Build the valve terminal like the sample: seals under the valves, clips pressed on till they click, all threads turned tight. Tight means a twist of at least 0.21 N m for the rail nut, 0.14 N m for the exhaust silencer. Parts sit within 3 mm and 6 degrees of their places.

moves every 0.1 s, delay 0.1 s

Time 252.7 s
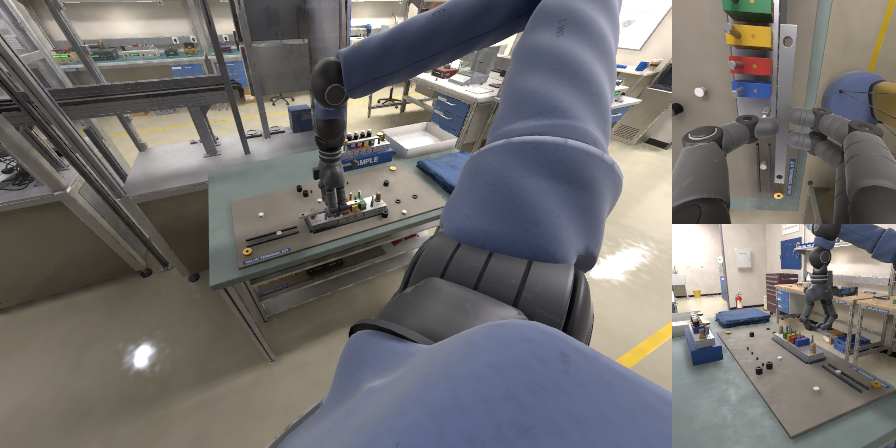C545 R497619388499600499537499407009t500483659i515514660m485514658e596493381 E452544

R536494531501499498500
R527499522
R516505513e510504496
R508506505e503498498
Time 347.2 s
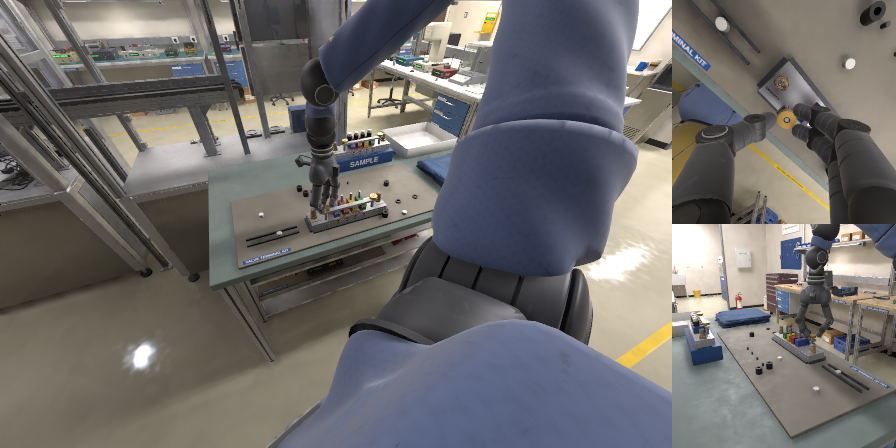C545 R490619392500600500540500591019t500479676i515520678m485522678e573464372 E452544

Rt500503498i500497498m500497498
Rt500505497i500496498m500495498
R500499498500503500500
R500499499500510500500t500502499i500498499m500497499
R500499499500522500500t500499501i500499500m500499500
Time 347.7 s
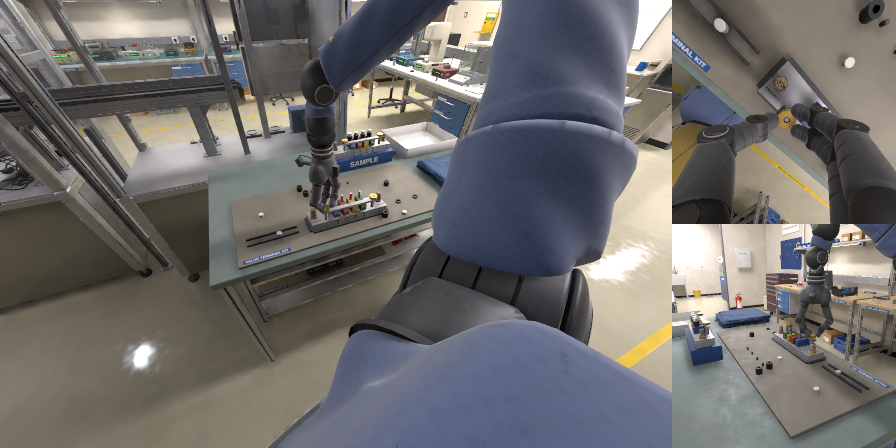C545 R490619392500600500544500590014t500482674i515518677m485520677e573464372 E452544

R499499499500535500500t500500501i500499500m500498500
R499499500500544500500
R500500500500548500500t500502500i500499500
R500499500501548500500m500497499
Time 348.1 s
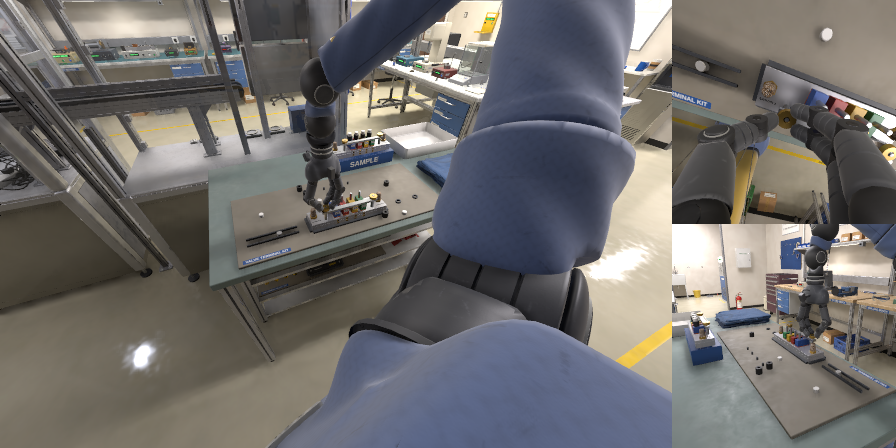C545 R489619392500600500583500555015t500482676i515517677m485520677e575467373 E452544

R500499500501548500500i500499500
R500500500500549500500e504509506
R500500500500549500500
R500499500500549500500t500502499
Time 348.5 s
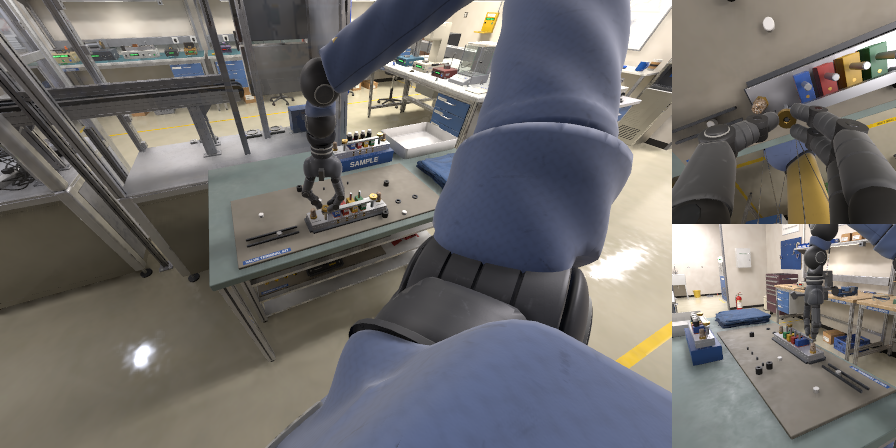C545 R489620393500600500599500487014t500482676i515517677m485519677e577470375 E452544

R501499500500549500500
R501499500500549500500
R501499499500549499500
R501499499500549499500
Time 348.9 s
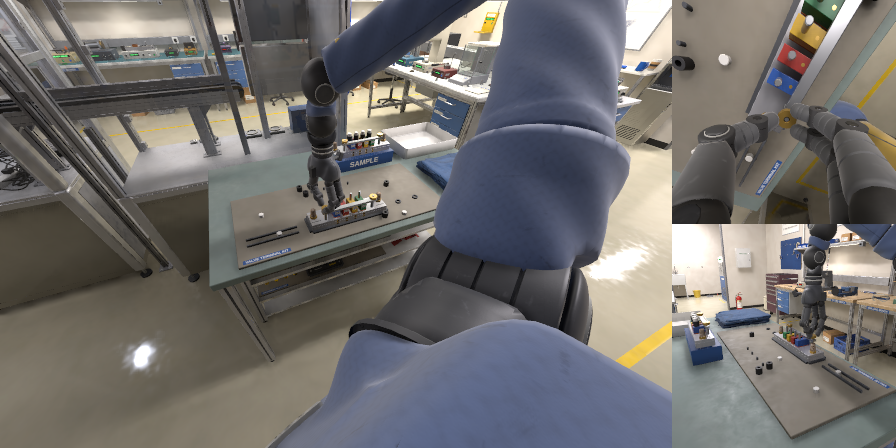C545 R490620393500600500566500425014t500482675i515517677m485519677e580474376 E452544

R501499499501549500500
R501499499501549500500m500498500
R501499498500549500500
R501499498500549500500
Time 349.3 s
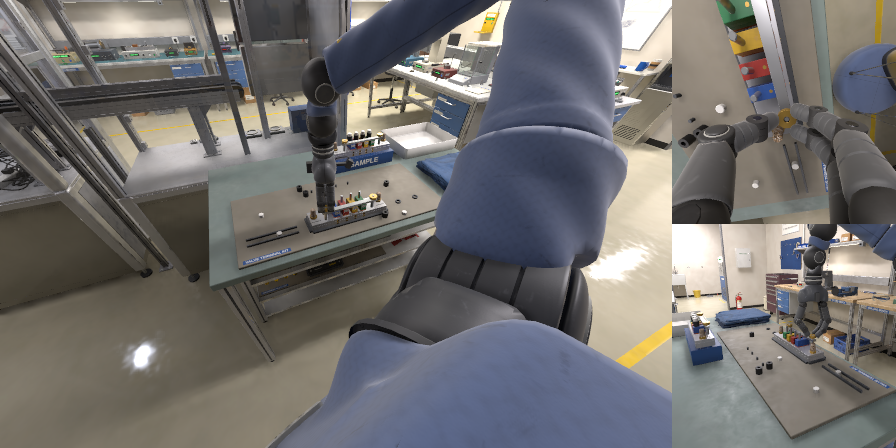C545 R490620393500600500500500400014t500482675i515517677m485519677e582477378 E452544

R501499498500549500500
R501499498500548500500
R501499498500549500500
R501499497500549500500
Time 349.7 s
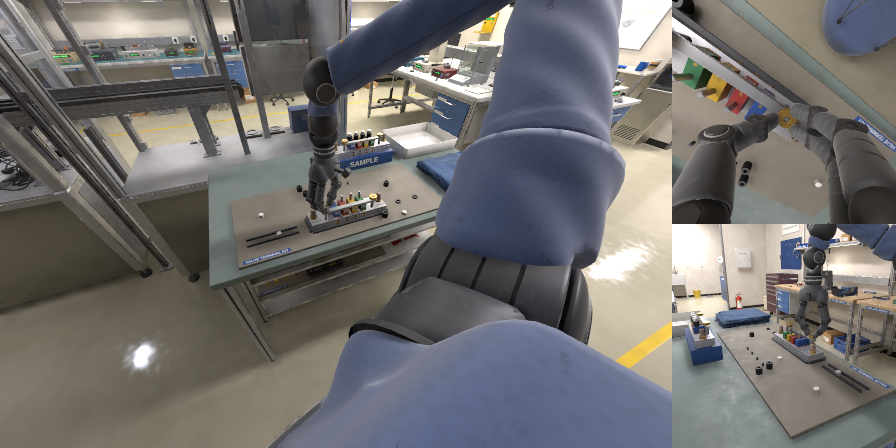C545 R491620393500600500434500424014t500482675i515517677m485519677e585481379 E452544

R500499497500549500500
R500499497500549499500
R500499497500549499500
R499499497500549500500
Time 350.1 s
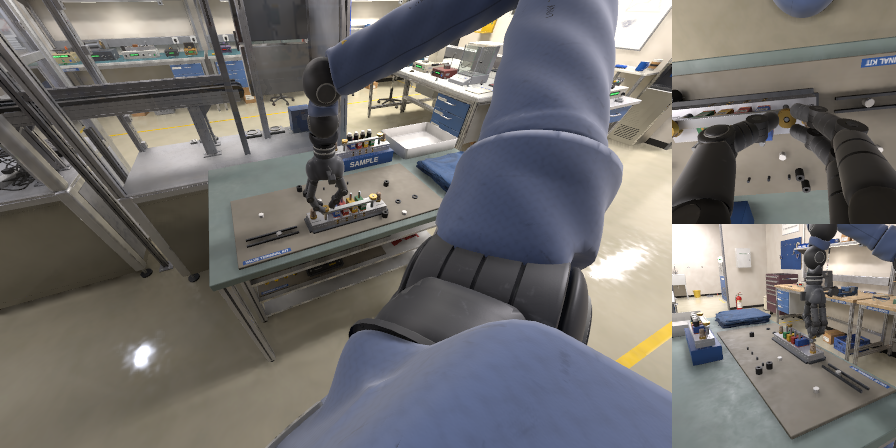C545 R491620392500600500401500487014t500482675i515517677m485519677e587484380 E452544

R500499497500548500500m500498499
R500499498500547500500
R499499498500540500500
R499499498501528500500
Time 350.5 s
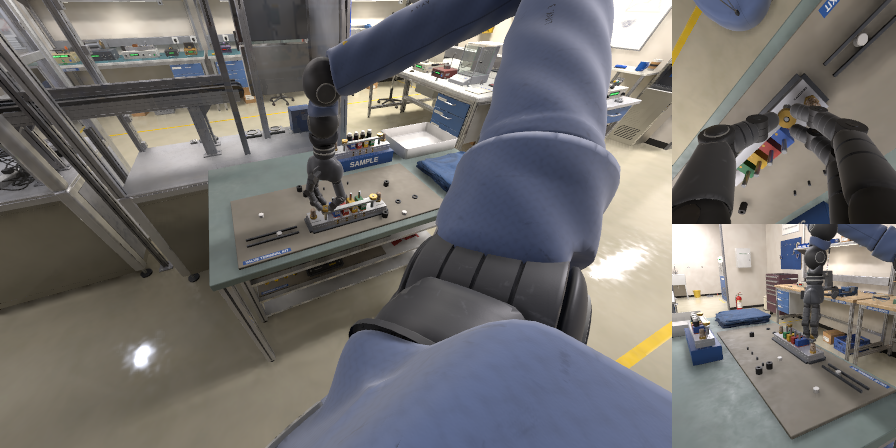C545 R491620392500600500415500553013t500482675i515517677m485519677e588487381 E452544

R499499498501516500500
R500499498500507500500m500498500
hold
hold
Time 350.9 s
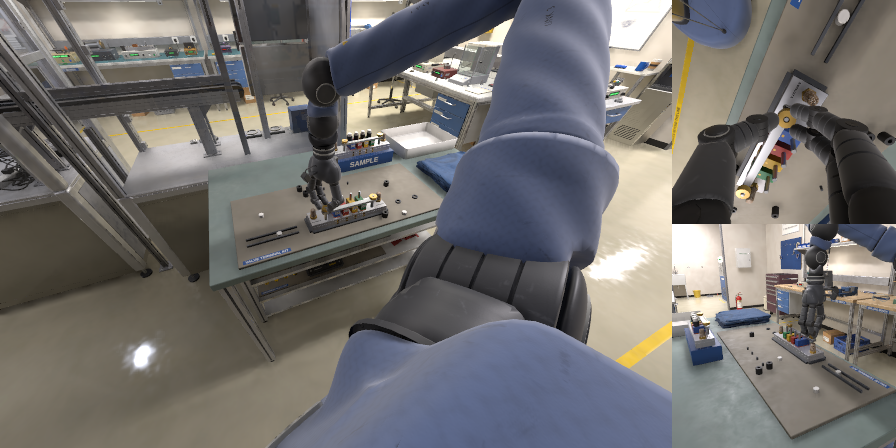C545 R491619392500600500428500570013t500482675i515517677m485519677e589488382 E452544

hold
Rt500501500m500499500
Rt500499500i500501500m500501500
Rt500498500i500502500m500503500
Rt500496500i500504500m500504500
hold
Ri500503500
Rm500500499
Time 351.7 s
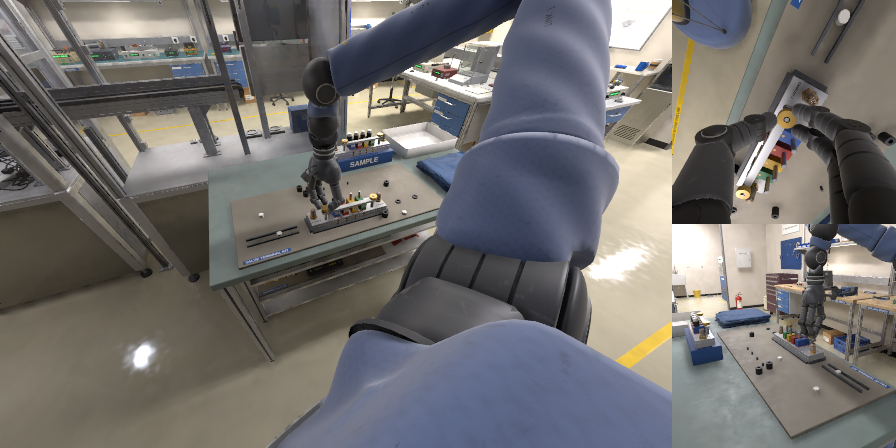C545 R491620391500600500428500570020t500479675i515520677m485522677e589488382 E452544

Rt500498500i500502500m500501500
Rt500497501i500502501
Ri500502501m500501501
R500497499t500498501m500501501
R500496499500499500500
R500496499500493500500
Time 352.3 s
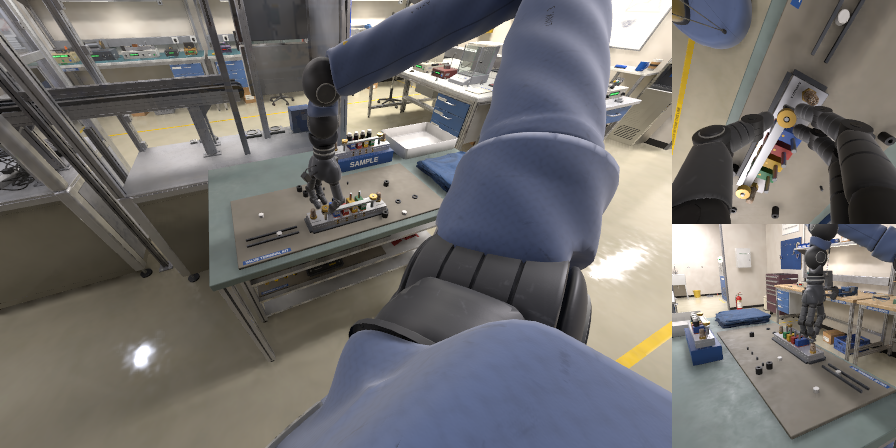C545 R491619392500600500428500570026t500475676i515523678m485524678e589488382 E452544

R500497499500485500500i500501500
R500498499500472500500
R501498500500460500500
R501498500500454500500
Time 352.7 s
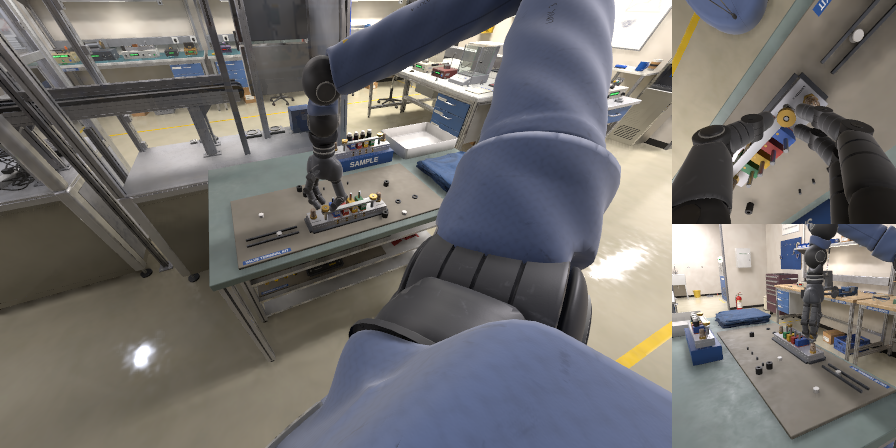C545 R491619392500600499411500545026t500475677i515524678m485524678e589487381 E452544

R500498500501452500500
R500498500501451500500
R500498500500451500500
R499499500500451500500
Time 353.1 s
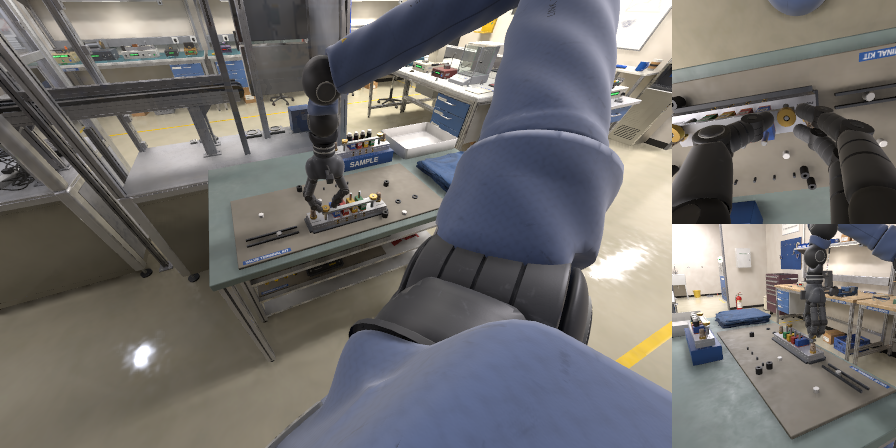C545 R491619392500600500403500476027t500475677i515524678m485524678e587484380 E452544

R499499500500451500500
R499498500500451500500
R499498500500452500500
R499499499500451500500
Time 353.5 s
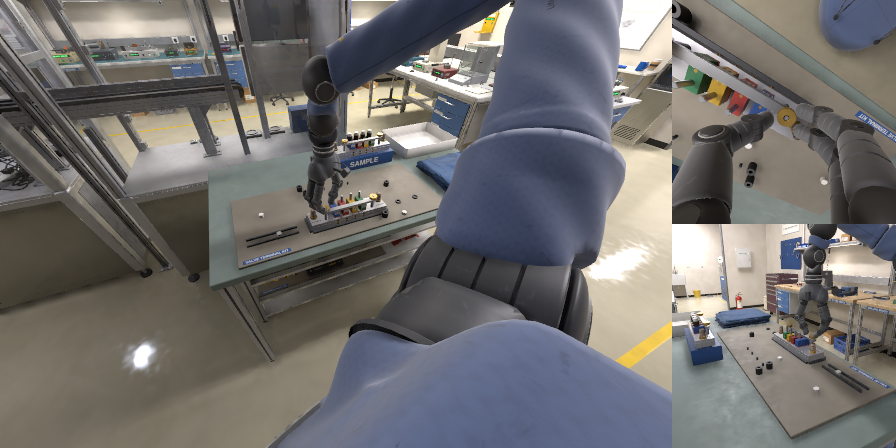C545 R491619393500600500443500418027t500475677i515524678m485524678e585481379 E452544

R499499499500451500500
R499498499500451500500
R498498499500451501500e495493497
R498498498500452501500
